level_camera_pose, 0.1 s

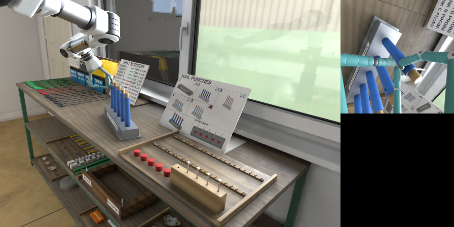R -312 356 1316, 45 87 22, 78 -50 38, 8, tips 0 -10 168, 9 5 168, -9 5 167. Base. Camera 509, 1 34 94, 100 -4 0
R422589579545587522578450538008t500500500i500500500m500500500 B500500500

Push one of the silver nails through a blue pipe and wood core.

R423589580545587522578450538008
